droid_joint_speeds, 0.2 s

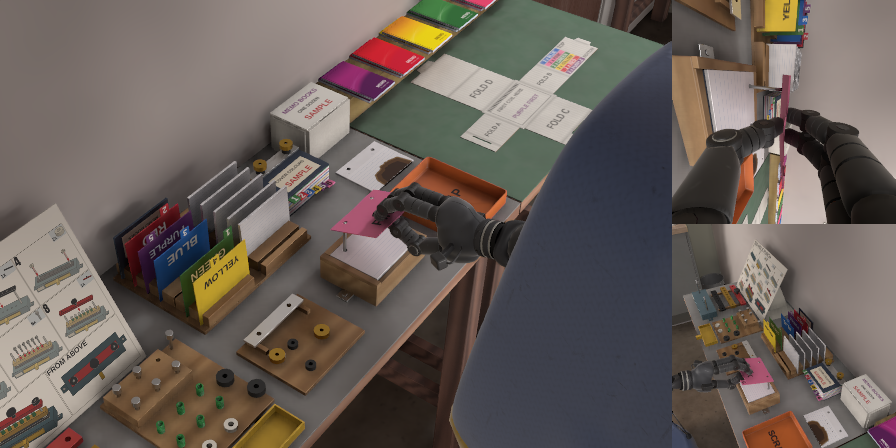R joints 26 53 -89 127 56 -33 28, 632 -139 937, 92 29 -26, 25 8 96, 0, tips 0 -10 175, 15 8 177, -15 8 177. Torso joints 845. Base. Camera -295 657 2028, 59 -44 -67, -59 -81 0

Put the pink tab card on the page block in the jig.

[-0.02, -0.02, 0.00, -0.07, -0.01, 0.04, 0.03, 1.00, 0.000, 0.000, 0.000, 0.000, 0.000, 0.000, 0.000, 0.000, 0.000, 0.000, 0.000, 0.000, 0.00]
